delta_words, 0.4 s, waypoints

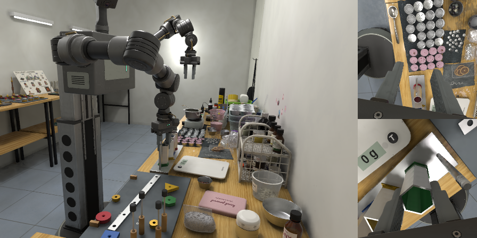R -52 367 975, 0 100 0, -67 0 -75, 37. L 66 91 1444, 0 100 0, 87 0 -49, 40. Base. Camera 461, 1 24 97, 100 -4 0

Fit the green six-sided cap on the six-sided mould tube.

R up 2 tipaway 0 open 19 L right 0 B500500500
